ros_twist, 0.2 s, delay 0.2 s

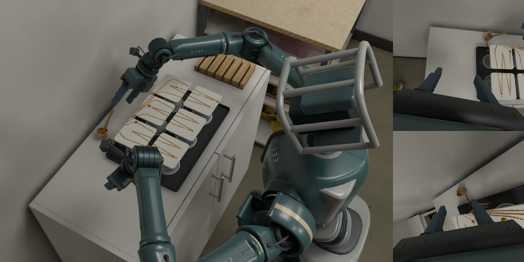R 640 8 946, 38 52 -77, -16 -78 -61, 60. L 469 261 991, 50 -9 -86, -17 -99 0, 76. Base. Camera 26 707 2002, 27 -54 -80, -88 -48 3

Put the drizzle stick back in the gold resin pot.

right_twist: {linear: {x: -0.018, y: 0.002, z: 0.032}, angular: {x: 0.00, y: 0.00, z: 0.00}}
right_gripper: {position: 0.064}
left_twist: {linear: {x: 0.000, y: 0.000, z: 0.000}, angular: {x: 0.00, y: 0.00, z: 0.00}}
left_gripper: {position: 0.076}
cmd_vel: {linear: {x: 0.000, y: 0.000}, angular: {z: 0.00}}
